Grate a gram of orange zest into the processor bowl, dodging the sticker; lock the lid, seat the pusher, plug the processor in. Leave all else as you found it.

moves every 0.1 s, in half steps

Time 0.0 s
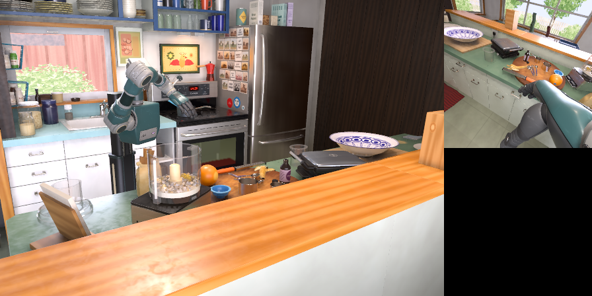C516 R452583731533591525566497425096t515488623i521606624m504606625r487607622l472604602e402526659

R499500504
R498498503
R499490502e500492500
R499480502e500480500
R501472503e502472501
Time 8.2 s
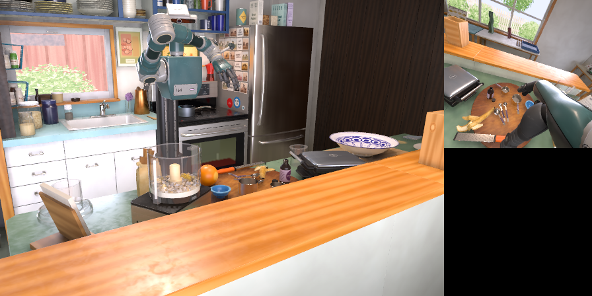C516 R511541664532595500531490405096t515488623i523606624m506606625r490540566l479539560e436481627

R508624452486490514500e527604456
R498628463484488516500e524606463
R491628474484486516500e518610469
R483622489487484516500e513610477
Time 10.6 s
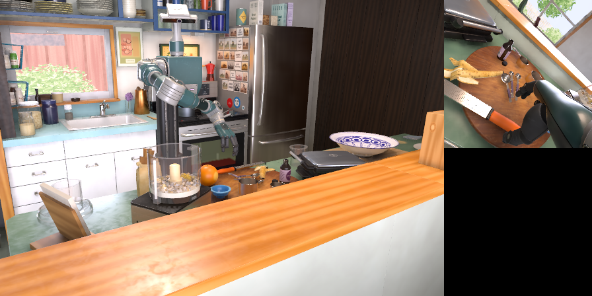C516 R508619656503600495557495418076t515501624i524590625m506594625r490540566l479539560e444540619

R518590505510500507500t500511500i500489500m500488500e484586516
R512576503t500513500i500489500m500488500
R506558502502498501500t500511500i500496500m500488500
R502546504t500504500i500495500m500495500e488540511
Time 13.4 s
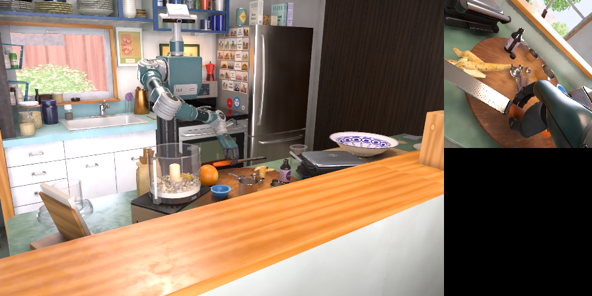C516 R510627656500600500557499418023t515527624i524565625m507566625r490541557l478541551e439556621

R489418483e483452475
R484412470r499502499e471442468
R478408461499502502500e462440467
R476406457e456436468
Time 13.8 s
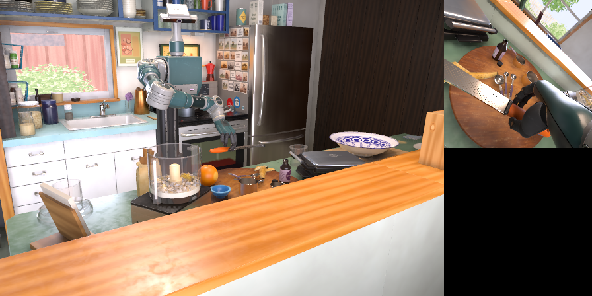C516 R506608648500600499557499418023t515527624i524565625m507566625r490543556l478542551e433544615

R477406456e449436471
R477406456e446438476
R477406456e443438481
R477406456e442440486
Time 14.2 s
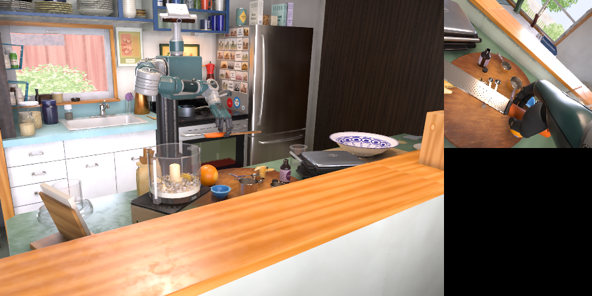C516 R501590639500600499556499417023t515527624i524565625m507566625r490543556l478542551e422530609

R476408453500502500500e442442490
R474414449
R469422441
R467430435
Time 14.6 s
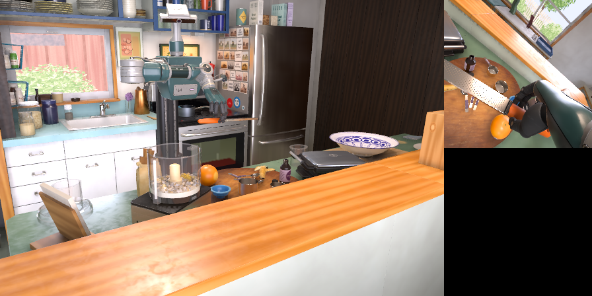C516 R493569625500600500556500417023t515527624i524565625m507566625r490543556l478542551e407519608

R462444427
R459458420500502500500
R459472417e426490511
R457482416
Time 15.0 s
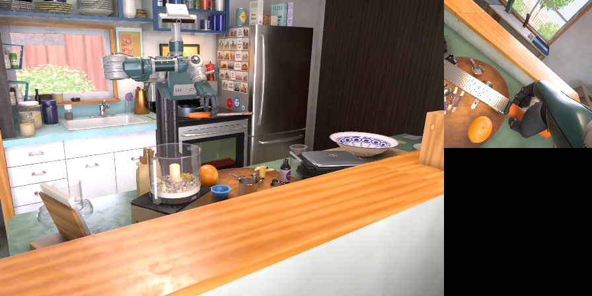C516 R485562609500600500555500417023t515527624i524565625m507566625r490543556l478542551e391516609

R457492416
R457498416498502499500
R457500416
R456500415
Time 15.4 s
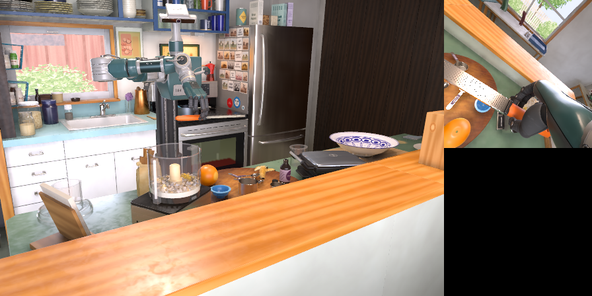C516 R474561587500600500555500416023t515527624i524565625m507566625r490543556l478542551e378518612

R456500415e462504513
R457500416e468500512
R457498416
R456500415
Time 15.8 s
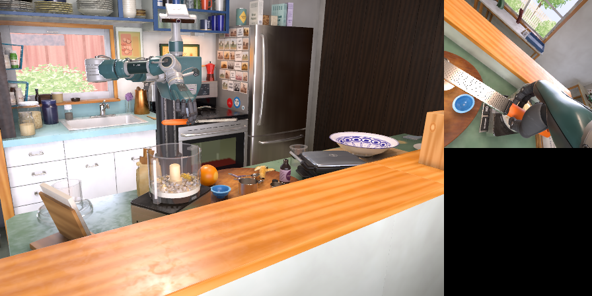C516 R464561568500600500555500416023t515527624i524565625m507566625r490543556l478542551e372519614

R456500415497502501500
R456500415
R457498416
R457498416
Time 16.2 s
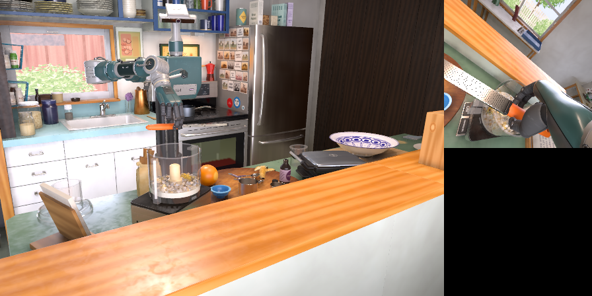C516 R454562549499600500554500416023t515527624i524565625m507566625r490543556l478542551e371521615

R457498416e512502496
R456498415498502499500e519502493
R456498415e528502490
R458500422
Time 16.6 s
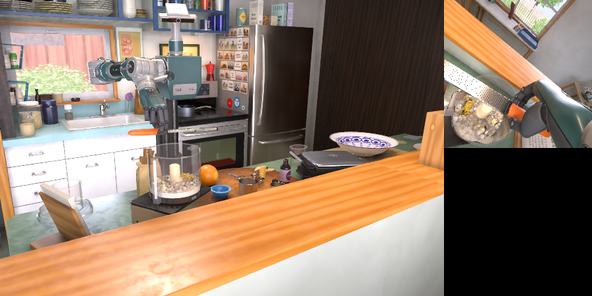C516 R444562529500600500554500416023t515527624i524565625m507566625r490543556l478542551e375521613

R475498455
R493498488
R501496506
hold
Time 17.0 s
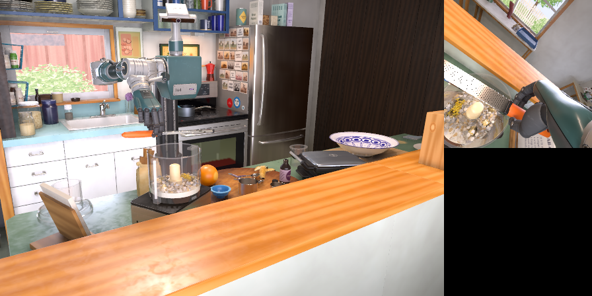C516 R442562525500600500554500416023t515527624i524565625m507566625r490543556l478542551e378521612

hold
hold
R498514499500502500500
R494528494501502498500
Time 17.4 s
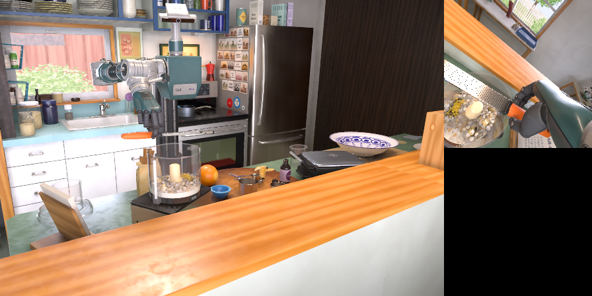C516 R441564524500600500553500415023t515527624i524565625m507566625r490543556l478542551e378522612

R493534493502502497500t502513497
R493534493502502497500
R494532494501504498500
R495528497501504498500
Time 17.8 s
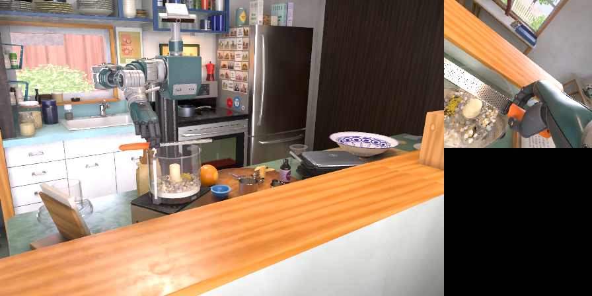C516 R440572522502600501551500414023t516527624i524565625m507565625r490543556l478542551e380525611

R497522501
R501514503
R502510504
R501510506t501510498i499495499m499495498
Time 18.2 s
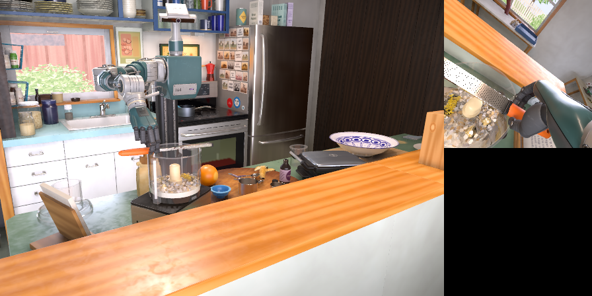C516 R440576522502600502551500414024t516527624i524565625m507565625r490543556l478542551e380527611

Rt500503499i500498499m500498499
Rt500499500i500501500m500501500
Rt500499500i500501500m500501500
Rt500498500i500502500m500502500
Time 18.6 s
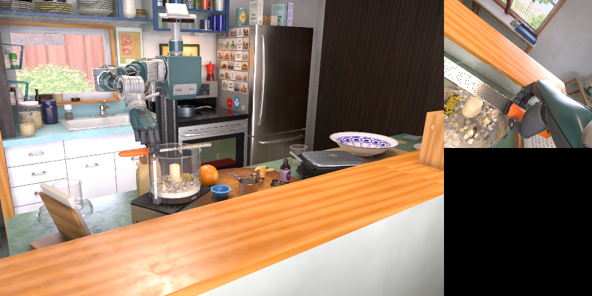C516 R440576522503600502551500414026t516525624i524566625m507567625r490543556l478542551e380527611

Rt500498500i500503500m500503500
Rt500494500i500506500m500506500r500499501l500499501
Rt500493500r500499502
Ri500504500m500504500r500498506l500499504
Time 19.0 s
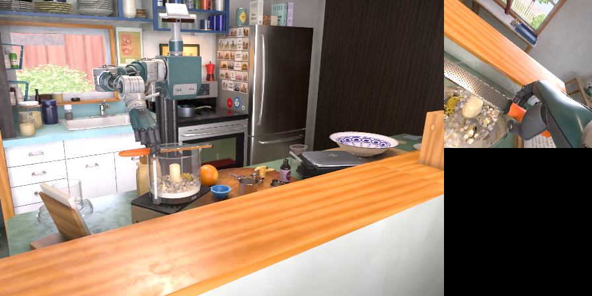C516 R440576522502600502551500414037t516520624i524572625m507572625r490542557l478541552e380527611

Rt499495500r500499504
Rl501499506
Rr500500502
Rl501499504
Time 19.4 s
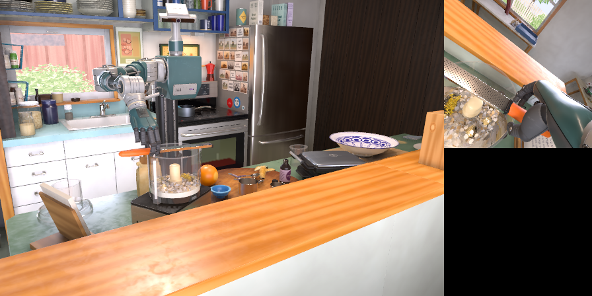C516 R440576522502600502551500414041t515517624i524574625m507574625r490541562l478539558e380527611

Rt500500501r500500502
Rr500500502
Rt500501500r500500502
Rr500500502
R501496503t499501500r500500502
R502476504
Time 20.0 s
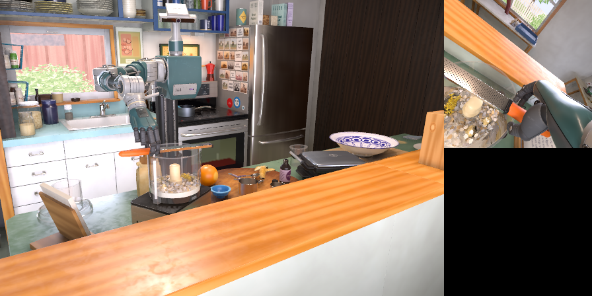C516 R439576522502600502551500414041t515518624i524574625m507574625r490541565l479539559e380527611

R503454507t500501500i500501500m500501500
R507442522498502499500e491474503
R515444539498504499500t501498500i500503500m500503500
R526462565496508499500i500503500m500503500
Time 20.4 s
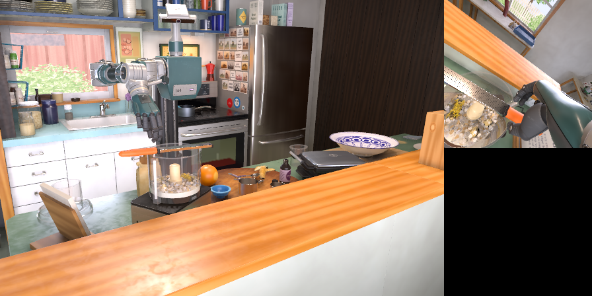C516 R441566525503600501549499413041t515519625i524575625m507575625r490541566l479539559e377522612

R538482590496512499500
R545494602496514499500t500496500i500504500m500504500
R548498604496514499500t500498500i500502500m500502500
R548500604496514499500t500494500i500505500m500505500
